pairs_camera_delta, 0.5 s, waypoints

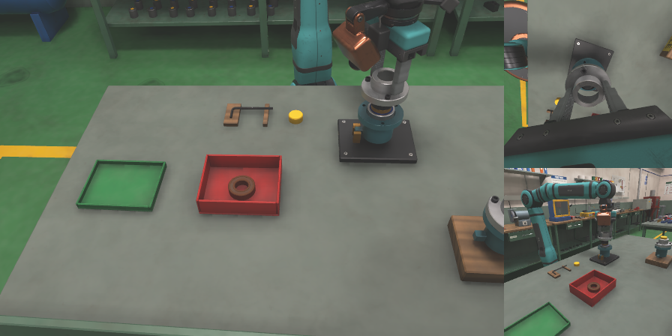R 246 -163 817, 7 68 73, 42 64 -64, 52. Camera 662, -7 -68 -73

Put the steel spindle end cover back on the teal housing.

position x=+5 y=+30 z=+31 grip=-10
